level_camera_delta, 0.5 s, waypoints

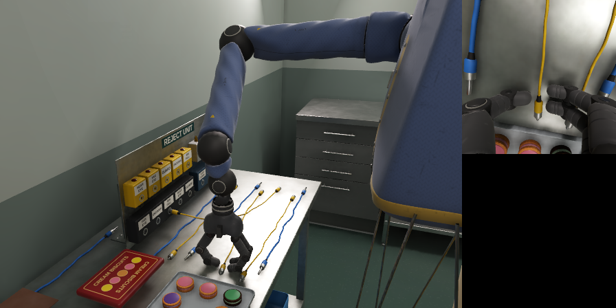R -32 687 934, 0 100 -3, 97 0 -23, 23, tips 0 -24 158, 15 22 159, -15 23 159. Base. Camera 689, -1 35 94, 100 2 0

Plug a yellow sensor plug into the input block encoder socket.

R501501500500500500492t500503500i500497501m500496500 B500500500
